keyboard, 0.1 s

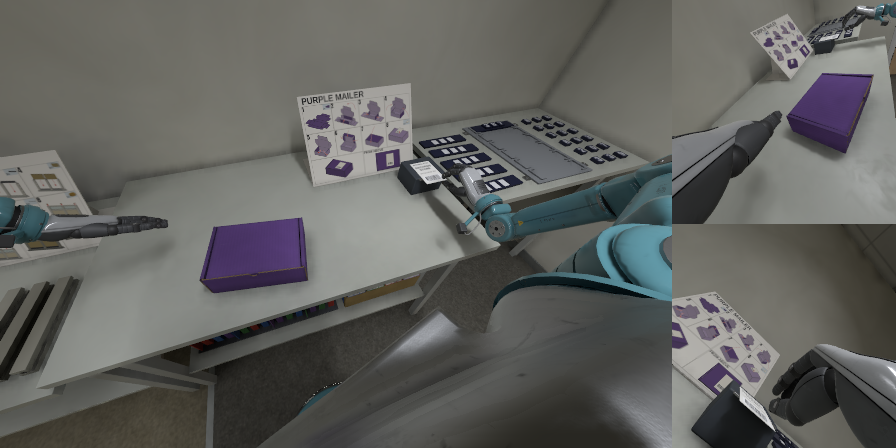R 345 444 553, -21 56 80, -14 -83 54, 6, tips 15 36 124, 21 56 126, 4 59 126. L -450 420 257, 24 94 -26, -35 -16 -92, 28, tips 55 -104 74, 26 -141 101, 4 -153 102. Base. Head -33 50. Camera 559, 0 77 64, 100 0 0

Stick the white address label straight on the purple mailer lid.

R> a1 f4 i1 e1 z23 index 0 3 0 L> index 1 -2 -2
